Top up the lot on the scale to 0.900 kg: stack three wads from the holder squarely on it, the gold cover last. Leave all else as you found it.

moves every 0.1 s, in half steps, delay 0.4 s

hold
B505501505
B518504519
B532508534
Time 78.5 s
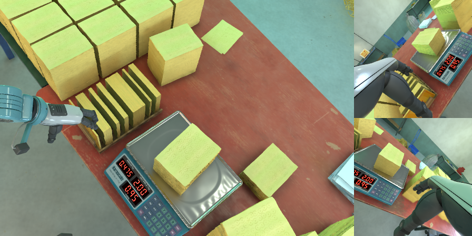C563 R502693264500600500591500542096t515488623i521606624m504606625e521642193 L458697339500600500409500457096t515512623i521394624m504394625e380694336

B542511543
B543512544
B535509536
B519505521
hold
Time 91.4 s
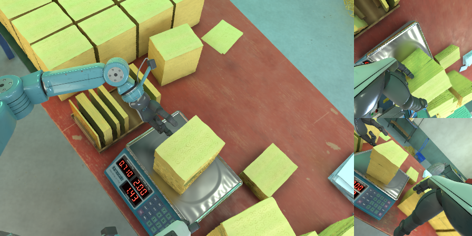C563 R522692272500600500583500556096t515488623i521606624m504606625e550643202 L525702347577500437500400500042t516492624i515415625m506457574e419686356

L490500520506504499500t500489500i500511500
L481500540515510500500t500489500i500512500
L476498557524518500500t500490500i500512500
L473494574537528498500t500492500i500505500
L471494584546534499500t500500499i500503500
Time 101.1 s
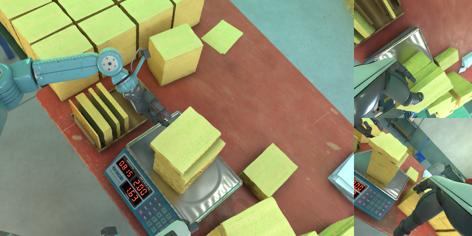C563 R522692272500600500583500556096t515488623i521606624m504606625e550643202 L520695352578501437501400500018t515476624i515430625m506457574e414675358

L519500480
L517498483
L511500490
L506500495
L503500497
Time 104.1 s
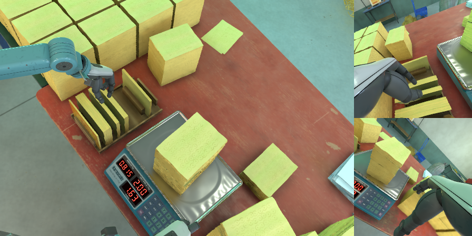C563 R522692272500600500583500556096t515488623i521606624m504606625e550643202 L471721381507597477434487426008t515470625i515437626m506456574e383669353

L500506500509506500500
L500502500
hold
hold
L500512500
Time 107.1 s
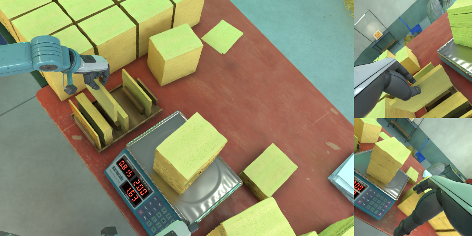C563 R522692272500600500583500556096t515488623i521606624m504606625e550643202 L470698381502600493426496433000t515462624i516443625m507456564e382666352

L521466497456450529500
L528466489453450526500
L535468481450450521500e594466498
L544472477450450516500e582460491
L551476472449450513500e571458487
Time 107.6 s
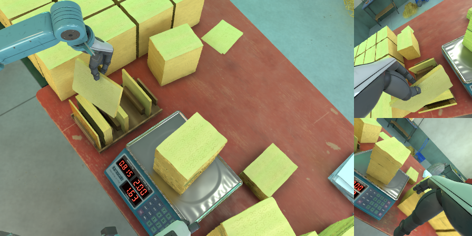C563 R522692272500600500583500556096t515488623i521606624m504606625e550643202 L473687380488590459458458419000t515462624i516443625m507455563e405661358

L559482466448450507500e558468486
L566488461449448499500
L569498455448448493500
L570508452448450489500
L572516451449450486500
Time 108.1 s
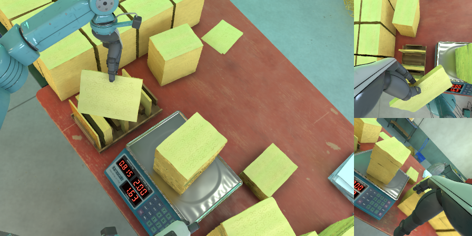C563 R522692272500600500583500556096t515488623i521606624m504606625e550643202 L486679372506559420500420440000t515462624i516443625m507455563e426652356

L572522451454450482500
L566526452462450480500
L558528453472450482500
L551530459483458488500
L545530464494468492500
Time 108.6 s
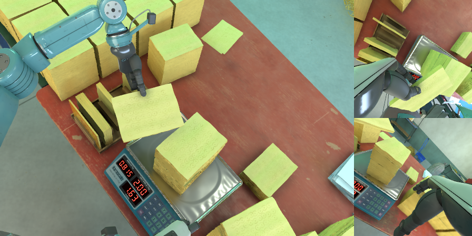C563 R522692272500600500583500556096t515488623i521606624m504606625e550643202 L507679359549517415508401485000t515462624i516443625m507455563e425662357

L536528472498478496500
L528522480502488499500
L520516486
L513510490
L505504496499500498500
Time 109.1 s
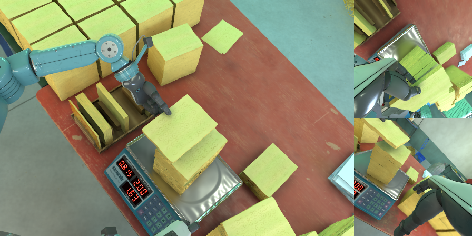C563 R522692272500600500583500556096t515488623i521606624m504606625e550643202 L522687349577500436501400500000t515462624i516443625m507455563e416670358

hold
hold
L500500500
L502502499500498500500
L502510499498496501500
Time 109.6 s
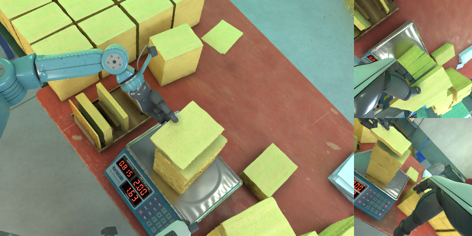C563 R522692272500600500583500556096t515488623i521606624m504606625e550643202 L524689348577500436500400500000t515462624i516443625m507455563e417671358

L500518500499496503500
L500522500
L500522500t504476490i505524489
L500518500t501492497i501509497
L500510500t500501500i500499500
Lt500501500i500499500
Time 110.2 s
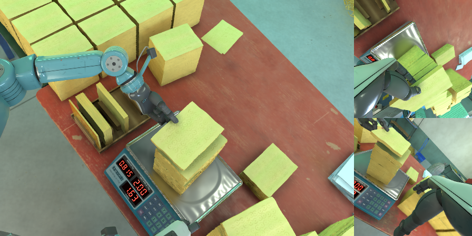C563 R522692272500600500583500556096t515488623i521606624m504606625e550643202 L525691348579501438501400500000t515462624i516443625m507455563e417672358

Lt500501500i500498500
Lt500501500i500499500
Lt500506500i499495500m500500502
Lt500508500i499494500m500499504
Lt500506500m500501506
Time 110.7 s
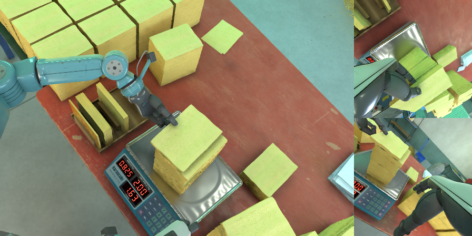C563 R522692272500600500583500556096t515488623i521606624m504606625e550643202 L525694348579501438501400500003t515465624i516440626m507455563e417673358

Lt500502500i500498500m500503506
Li500501500m500502505
L496500506m500500505
L488500512
L482500517
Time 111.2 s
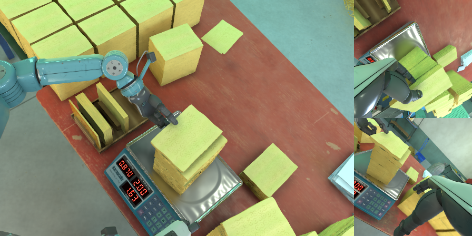C563 R522692272500600500583500556096t515488623i521606624m504606625e550643202 L525694348579501438501400500013t515472624i515434626m507455568e417673358

L481498520
L483488517499500498500e490488502
L490478511499502498500
L501476502
L510484493
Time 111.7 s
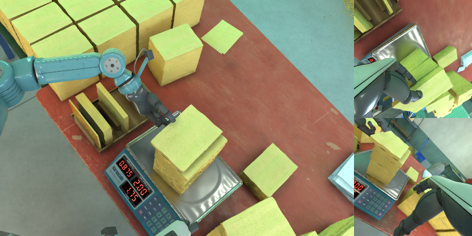C563 R522692272500600500583500556096t515488623i521606624m504606625e550643202 L522694350579501438501400500011t515472624i515435626m507456574e414673358

L516492486
L519498480
L519500480
L517500483
L511500490
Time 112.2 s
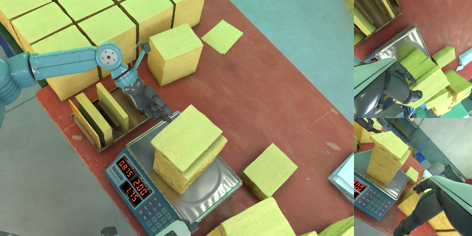C563 R522692272500600500583500556096t515488623i521606624m504606625e550643202 L522690351578500437500400501011t515472624i515435626m507456574e415671358

L506500495
hold
hold
hold
L489500505502502499500t500499500i500503500
